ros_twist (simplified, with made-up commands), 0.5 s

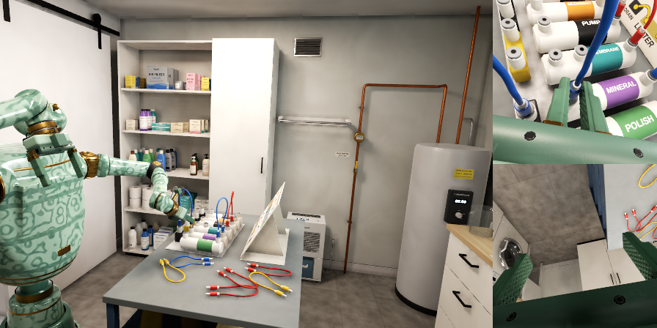R 370 -216 436, 42 -1 -91, 0 100 -1, 110. L 494 385 119, 38 70 -60, 88 -47 0, 14. Base. Camera 1036 -932 642, -21 96 -17, 97 22 4

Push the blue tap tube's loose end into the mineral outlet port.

right_twist: {linear: {x: 0.000, y: 0.000, z: 0.000}, angular: {x: 0.00, y: 0.00, z: 0.00}}
right_gripper: {position: 0.110}
left_twist: {linear: {x: 0.001, y: 0.001, z: -0.013}, angular: {x: 0.00, y: 0.00, z: 0.00}}
left_gripper: {position: 0.000}
cmd_vel: {linear: {x: 0.000, y: 0.000}, angular: {z: 0.000}}
